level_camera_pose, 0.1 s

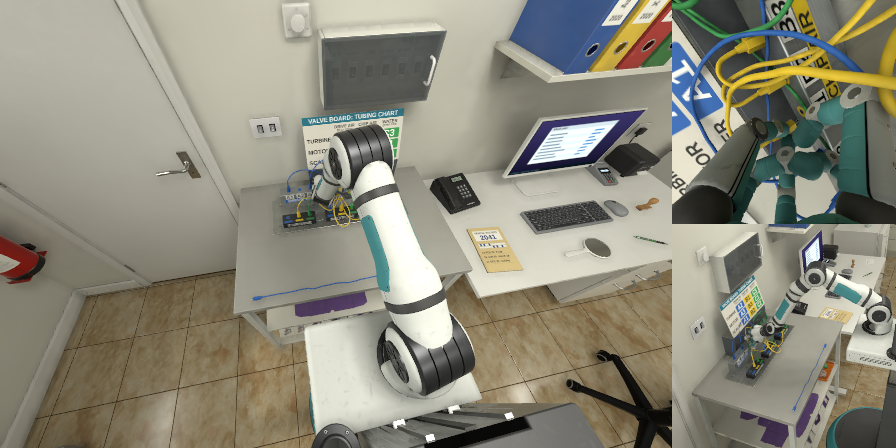R -44 762 789, -1 56 83, -97 19 -14, 14, tips 0 -3 144, 26 -9 108, 16 21 108, -4 14 146, 20 7 93. Base. Camera 1732, 0 81 59, 100 0 0
R489690447499556583403519486014t500500500i500500500m500500500r500500500l500500500 B500500500

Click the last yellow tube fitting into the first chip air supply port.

R490691447499552586402518488010t500514489r505484491l499500501
